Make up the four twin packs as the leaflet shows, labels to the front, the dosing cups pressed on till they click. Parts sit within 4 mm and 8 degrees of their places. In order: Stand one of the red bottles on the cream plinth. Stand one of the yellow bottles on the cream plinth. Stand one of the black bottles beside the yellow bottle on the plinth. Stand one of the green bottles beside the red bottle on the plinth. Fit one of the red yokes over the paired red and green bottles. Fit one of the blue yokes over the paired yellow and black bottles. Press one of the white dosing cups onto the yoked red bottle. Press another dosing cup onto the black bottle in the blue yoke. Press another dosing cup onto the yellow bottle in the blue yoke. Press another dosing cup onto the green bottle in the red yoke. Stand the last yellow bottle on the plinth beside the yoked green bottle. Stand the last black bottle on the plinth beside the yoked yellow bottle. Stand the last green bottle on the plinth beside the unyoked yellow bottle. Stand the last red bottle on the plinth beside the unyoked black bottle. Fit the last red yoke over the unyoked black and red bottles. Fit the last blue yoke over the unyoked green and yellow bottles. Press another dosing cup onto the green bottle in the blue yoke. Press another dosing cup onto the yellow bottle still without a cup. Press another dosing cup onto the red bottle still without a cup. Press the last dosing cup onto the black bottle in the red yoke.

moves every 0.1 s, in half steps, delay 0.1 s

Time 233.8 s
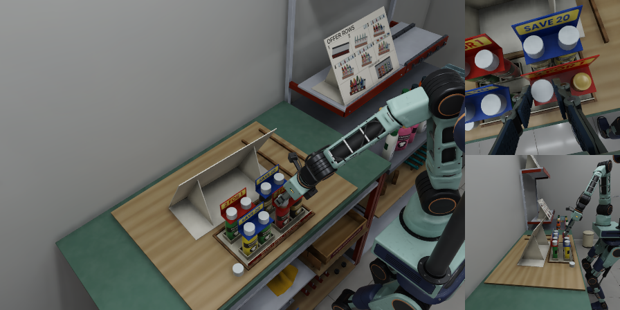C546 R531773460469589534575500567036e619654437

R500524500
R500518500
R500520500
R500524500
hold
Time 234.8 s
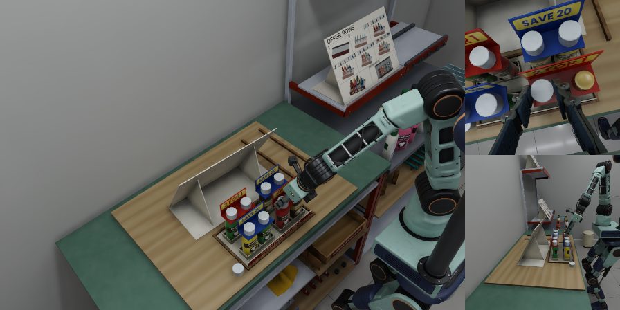C546 R530776460469589534575500567036e617654437

R501488502
hold
hold
hold
R499508498
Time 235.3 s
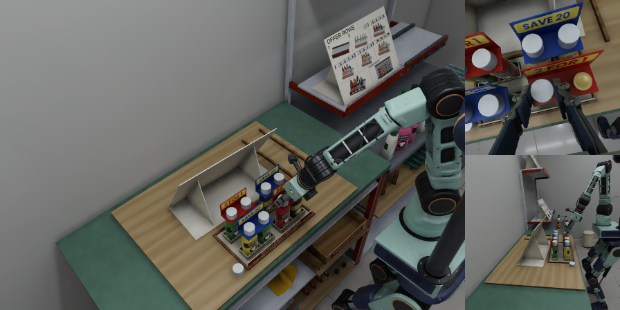C546 R531774461469589534575500566036e618654437

R499514498500500500511
R500512500
hold
hold
hold
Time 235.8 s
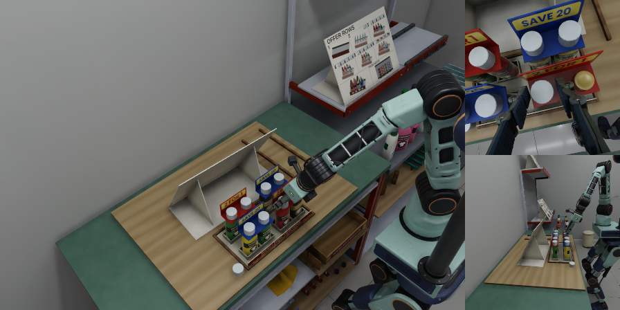C546 R530776461469589534575500566047e616654437

hold
R507480491
R512460477499496498506
R504456453494484494500
R489470432488470488500
R470488411487452482500
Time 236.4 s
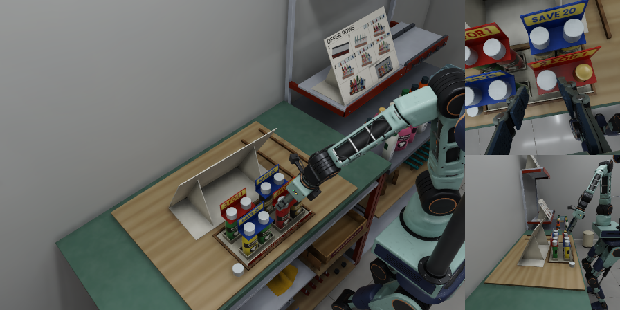C546 R531769453469590529569500572053e622653436

R458502399488440479500
R448516394488434479500
R439526394489430478500
R435532404495430480500
R430536411498430480500
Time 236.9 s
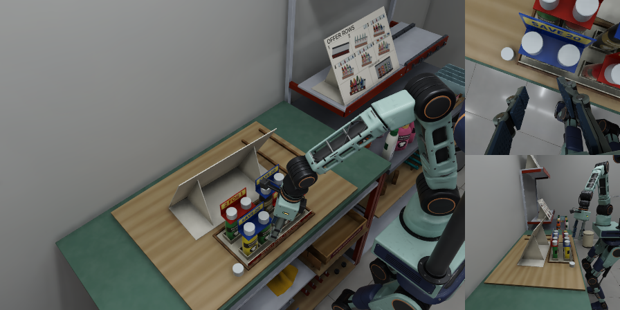C546 R519772426478597504518499598053e610656438

R427540425498432480500
R423546441500430481500
R424554471503434486500
R431560497505440490500
R441558514505450492500
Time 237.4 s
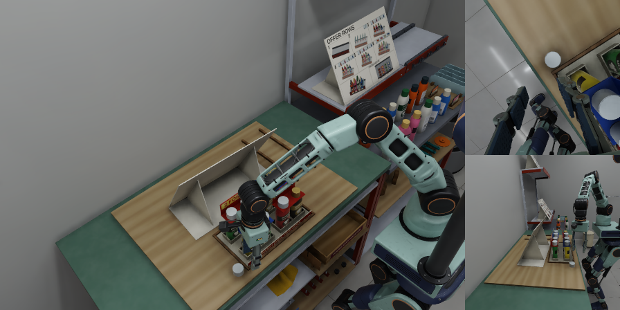C546 R499784411496600498456500590053e579675440

R454554521502462496500
R469542519502476499500
R482530513501486502500
R492514507501494502500
R499504503
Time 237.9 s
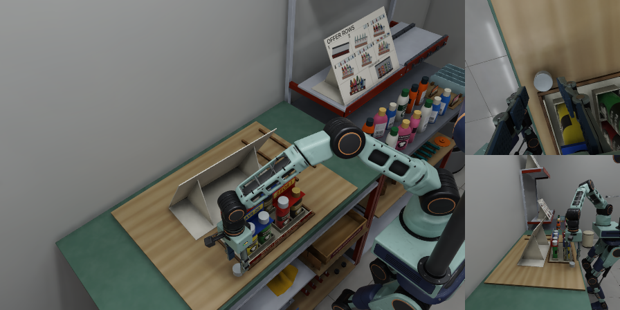C546 R489796415500600499434500575053e566690442

hold
hold
R500516500
R500530500
R500542500
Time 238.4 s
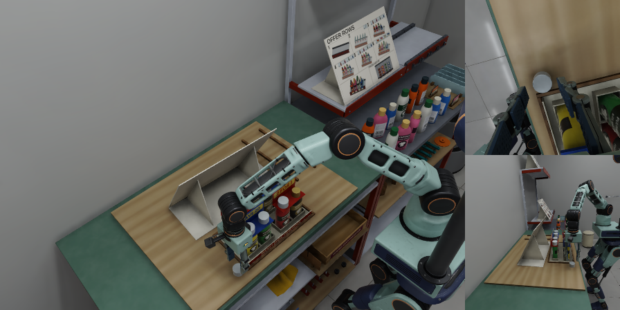C546 R490798415500600500434500575053e565691442

R500542500
R502534499
R499524498
R500514500
hold
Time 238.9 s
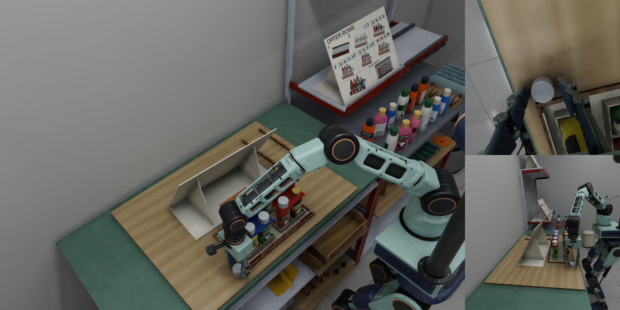C546 R490807415500600500434500575053e562695442

hold
hold
R500500500500500500460
R500500500500500500460
R500500500500500500460
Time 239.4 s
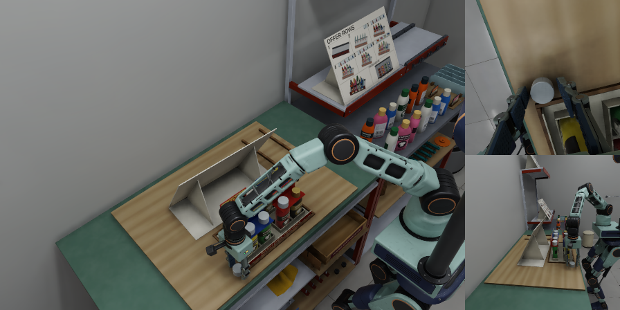C546 R490807415500600500434500575048e562695442

R500500500500500500460
R500500500500500500490
R500500500500500500490
R502496499500500500490
R504478495500502500500
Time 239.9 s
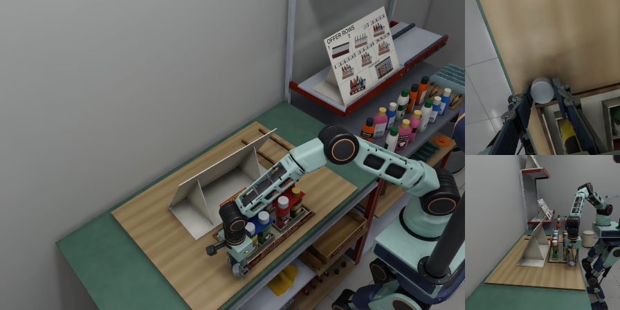C546 R490807415500600500434500575036e562695442

R514460492500506500500
R538450482502518499500
R562444475502532496500
R578438486502542496500
R582434509502548496500
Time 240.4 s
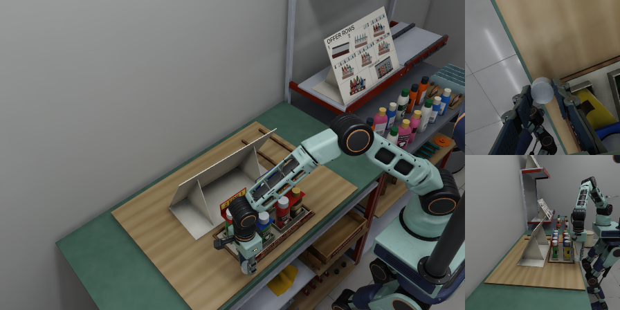C546 R499795411500600501448500586036e569685440

R578434540500550496500
R571436564498552497500
R567438584499552498500
R562442591500550500500
R557446594500548500500
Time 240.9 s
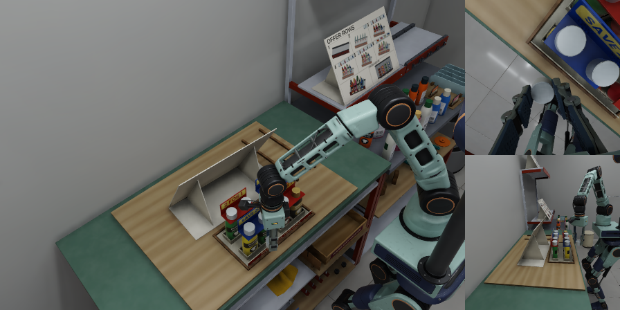C546 R519777425500600500492500600036e591666442

R557450599500550500500
R555456600500550500500
R553462604502550499500
R551468605502546499500
R543478598502542499500
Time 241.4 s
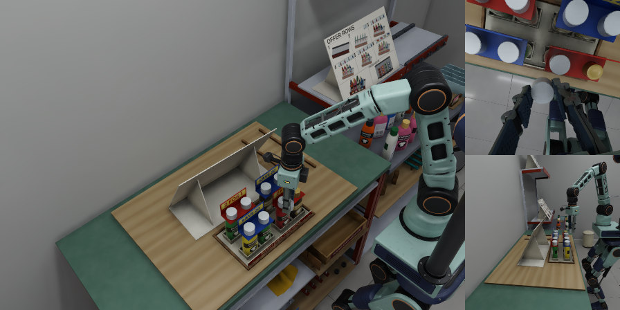C546 R534765452499600500538501593036e611656444

R535488586501536497500
R528494574501530497500
R519502551500520500500
R510508529500510500500
R504508514502504499500
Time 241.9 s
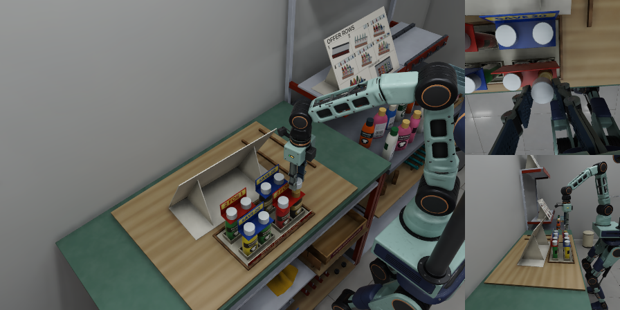C546 R542763472499600499561501579036e617655446

hold
hold
hold
R500514500
R500530500
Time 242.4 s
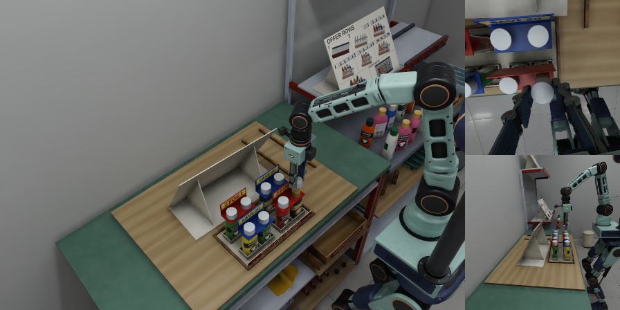C546 R542764473500600500562500578036e616655447

R500536500
R500532500
R500526500501500502500
R502522499
hold
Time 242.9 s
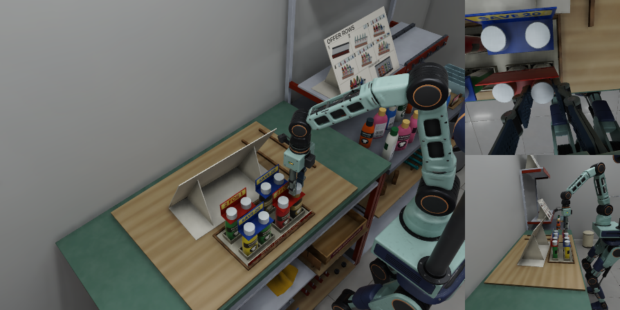C546 R542773473499600500562500578036e613656449

R500504500
hold
hold
R500510500
R500520500
R500522500
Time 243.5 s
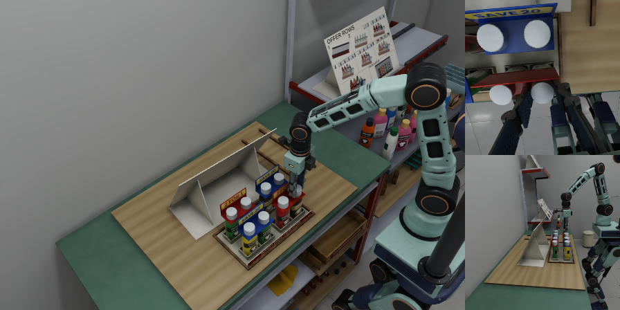C546 R542775473499600500562500578036e612657449

R500520500
R500520500
R500524500
hold
R502516499
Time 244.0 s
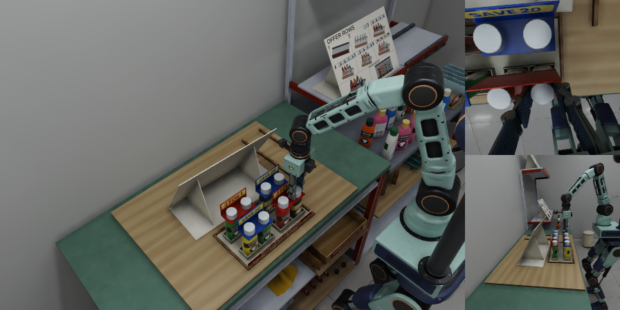C546 R542777473499600501562500578036e611657450

R502504499
R502494499
R502488499
R500484500
hold
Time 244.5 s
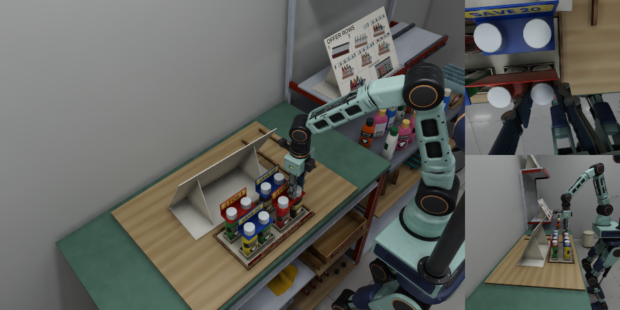C546 R542776472499600500562500578036e611657449

hold
hold
R500504500
R500512500498500501511
R500510500
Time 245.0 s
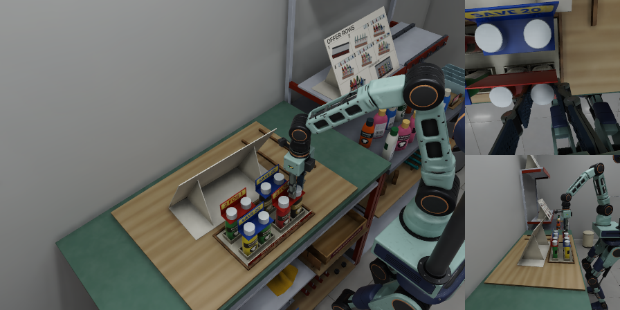C546 R542776473499600500562500578036e611657449

hold
hold
hold
hold
R502476499
R504450495500500500540
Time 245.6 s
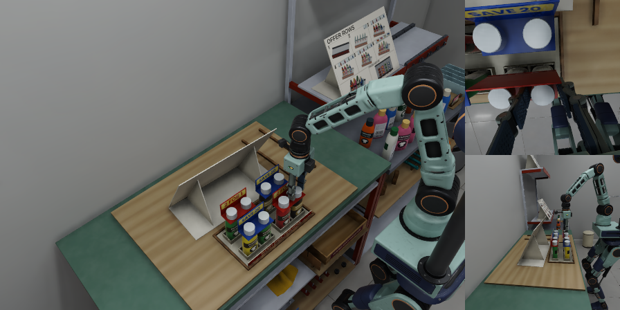C546 R542777472499600500562501578047e611657450

R516428481500500500540
R528416469500500500540
R532416464500500500540
R529424466499500498528
R521446476
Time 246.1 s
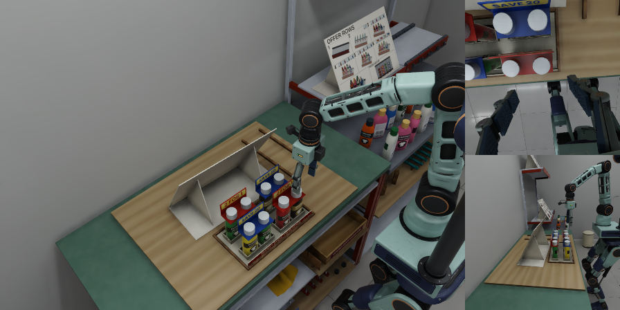C546 R548756466498600500562501578093e624653442

R514464485
R507484491
hold
hold
hold
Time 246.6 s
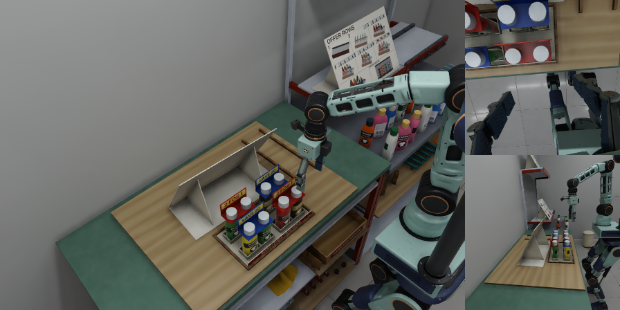C546 R550750463499600500562501578100e630652439

R501500502
hold
hold
hold
hold
hold
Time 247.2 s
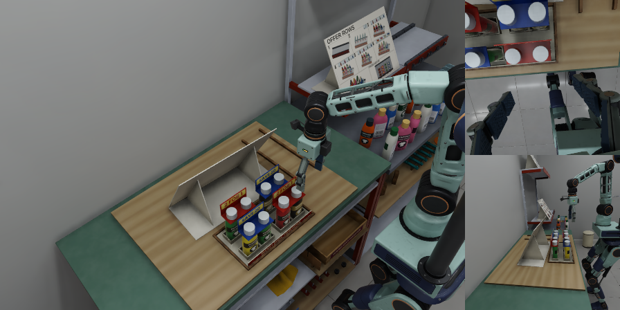C546 R551750463499600500562501578100e630652439

hold
hold
hold
hold
hold
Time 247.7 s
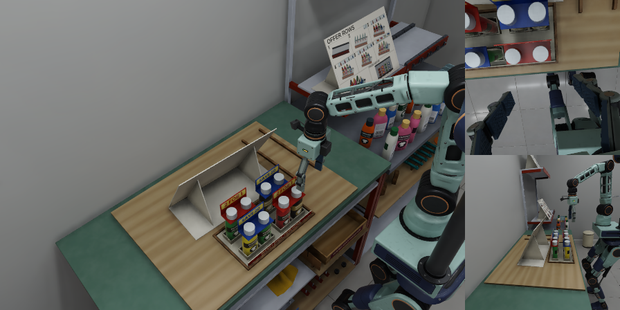C546 R551750463499600500562501578100e630652439

done
